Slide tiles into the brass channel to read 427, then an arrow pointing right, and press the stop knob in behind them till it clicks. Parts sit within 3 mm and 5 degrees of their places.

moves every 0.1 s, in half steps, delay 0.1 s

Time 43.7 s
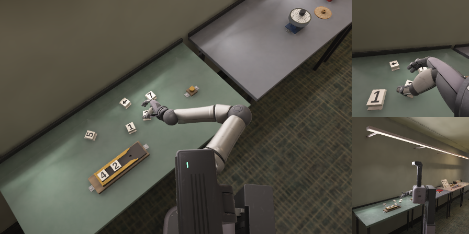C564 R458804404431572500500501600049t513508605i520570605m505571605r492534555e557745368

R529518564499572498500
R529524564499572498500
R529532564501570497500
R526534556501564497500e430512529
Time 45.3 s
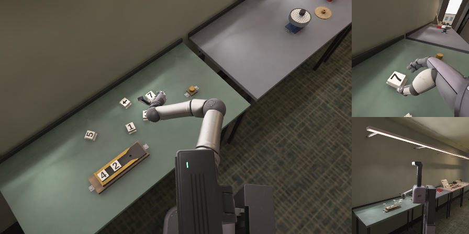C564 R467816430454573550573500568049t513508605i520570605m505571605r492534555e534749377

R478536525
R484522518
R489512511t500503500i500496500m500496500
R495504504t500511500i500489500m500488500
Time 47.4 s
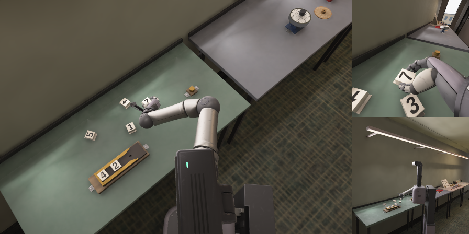C564 R460813417454574550574500568033t513516604i520561605m505562605r492534548e529748379

R478492366
R478492366500502500500r500501499
R479492368
R481492367
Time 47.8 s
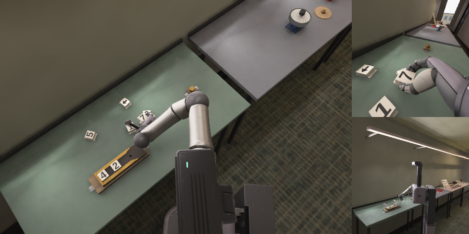C564 R457812397454573550574500568033t513516604i520561605m505562605r492535548e517741380

R480492365
R480494365
R481494373
R485496387500502500500e390488444
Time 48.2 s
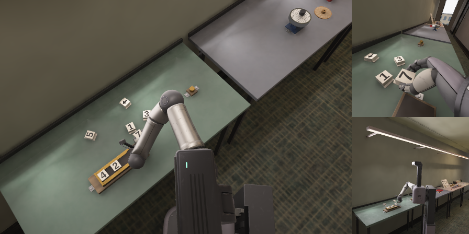C564 R453810371454573550574500567033t513516604i520561605m505562605r492536547e493732376

R489496416e414482449
R492496445e439484458
R497498471
hold
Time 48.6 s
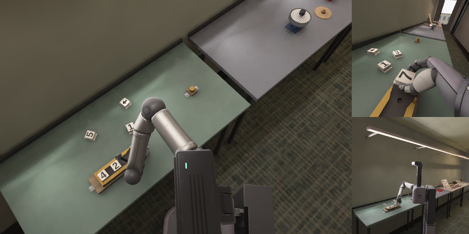C564 R451809357455573551574500567033t513516604i520561605m505562605r492536547e477729367

hold
hold
R502506499499502498500
R502512499499504498500
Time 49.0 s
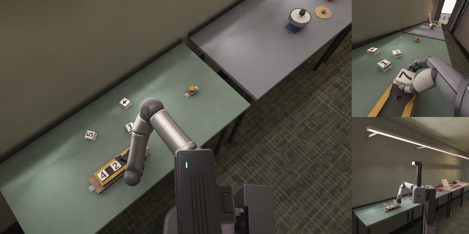C564 R451810356455573551575500567033t513516604i520561605m505562605r492536547e475729365

R499522498
R496526495500504500500
R489522489
R481514482
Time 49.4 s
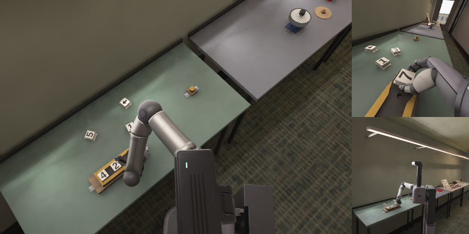C564 R451813356456574551576499565033t513516604i520561605m505562605r492536547e473731364

R471506473
R466502466
R460500462
R457498460
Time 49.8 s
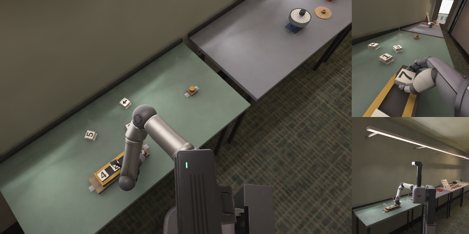C564 R446815352457574552576500564033t513516604i520561605m505562605r492536547e469733360

R452498457498500501500
R451500456t501513498i499493499m499493498
R460500462t500504500i500498500m500498500e471500462
R471498473500500500500t500499500i500501500m500501500e476498469
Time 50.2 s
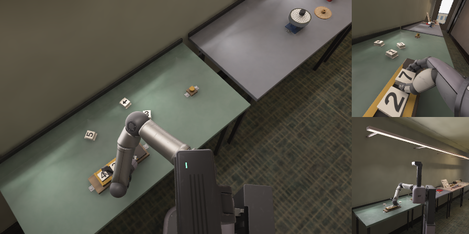C564 R438815344457574551577500564033t513516605i520561605m505562605r492536547e463734353

R485498485t500498500i500502500m500502500
Rt500497500i500503500m500503500
Rt500496500i500504500m500504500
Rt500494500i500506500m500506500r500499504
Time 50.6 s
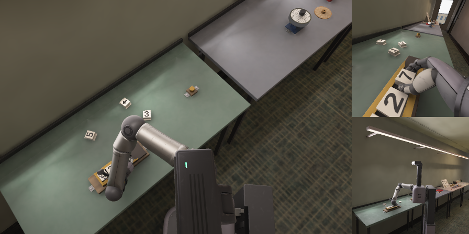C564 R435815342457574552577500564039t513513605i520564605m505564605r492536547e460733349

Rm500505500r500498505
Rt500498500r500498505
Rr500499505
Ri500501500
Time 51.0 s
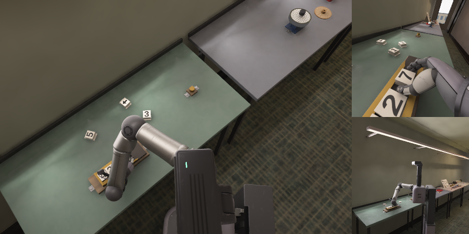C564 R435815342457574551577500564048t513508605i520569605m505570605r492534552e460733349

R502498499
hold
hold
R500490500
R499480498e498478494
